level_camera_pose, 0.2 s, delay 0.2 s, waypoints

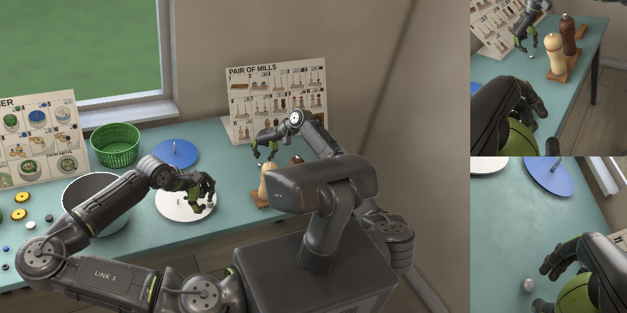R 171 1027 1137, 0 100 0, -94 0 35, 29, tips 15 25 124, 23 69 126, 6 69 126, -10 40 66, -22 39 60. L -22 861 746, 36 92 -16, -41 0 -91, 14, tips 18 -26 107, 17 -68 108, 6 -44 74, -10 -40 66, -22 -39 59. Base. Camera 1079, 4 67 74, 100 -6 0
R543757534500600500406500535029t500500500i500500500m500500500r500500500l500500500 L495715436536592484459500409014t500500500i500500500m500500500r500500500l500500500 B500500500

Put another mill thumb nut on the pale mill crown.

R541764533500600500406500535028t500501500i500498500m500499500r500500499 L494715436535592484459499409014t499499499r500499499
